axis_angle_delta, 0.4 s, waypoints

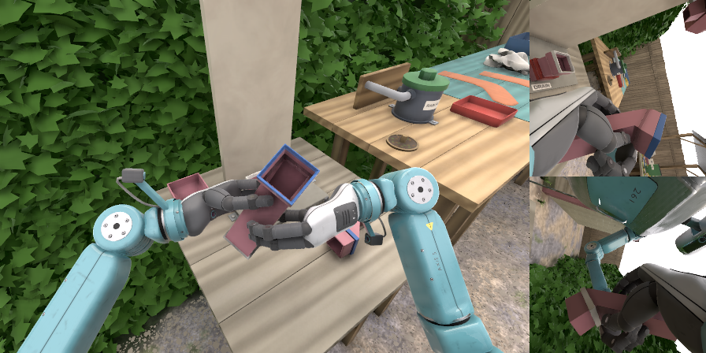R 467 -121 209, 60 72 -34, -62 69 37, 43, tips 15 18 125, 21 76 125, 4 76 125. L 481 -134 257, -60 -73 34, -64 69 35, 24, tips 13 -27 124, 20 -65 125, 2 -66 125. Base. Head -20 40. Camera 225 -30 524, 72 -27 -64, -35 -94 0

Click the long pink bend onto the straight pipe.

right position: 0.8 1.0 -0.4; rotation: -0.02 -0.04 -1.00 0.4; gripper: 2.9; thumb: 0.0 0.6 0.0; index: 0.0 -0.8 0.0; middle: 0.0 -0.8 0.0
left position: -0.1 0.0 0.0; gripper: 0.9; thumb: 0.8 -5.2 -3.2; index: 0.0 3.7 -2.0; middle: 0.2 2.2 -1.0
base: 0.0 0.0 0.0
head: -0.1 -0.1
